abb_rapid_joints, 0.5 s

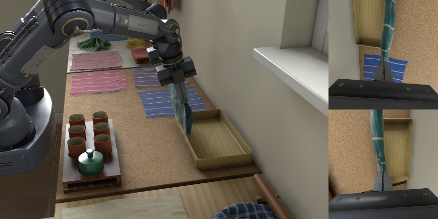R joints 5 43 27 81 -50 59 -52, 595 -145 179, 25 0 -97, 97 0 25, 2. L joints -16 49 11 74 -39 58 -49, 595 36 180, 25 0 -97, -97 0 -25, 2. Torso joints 524. Base. Camera 342 -1169 676, 16 88 -45, 98 -19 -1
T_ROB_R: MoveAbsJ [5.5,43.2,27.2,81.1,-49.7,58.8,-52.4], vmax, fine, tool0;
T_ROB_R: g_MoveTo 1.9;
T_ROB_L: MoveAbsJ [-16.1,48.7,10.8,74.0,-38.5,57.8,-48.7], vmax, fine, tool0;
T_ROB_L: g_MoveTo 1.8;
Set_torso [524.0];
Set_base [0.0,0.0,0.0];

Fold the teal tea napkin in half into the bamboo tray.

T_ROB_R: MoveAbsJ [9.7,44.5,26.7,76.1,-51.0,55.3,-58.6], vmax, fine, tool0;
T_ROB_R: g_MoveTo 0.0;
T_ROB_L: MoveAbsJ [-20.6,56.1,9.6,63.3,-40.7,57.9,-46.9], vmax, fine, tool0;
T_ROB_L: g_MoveTo 0.0;
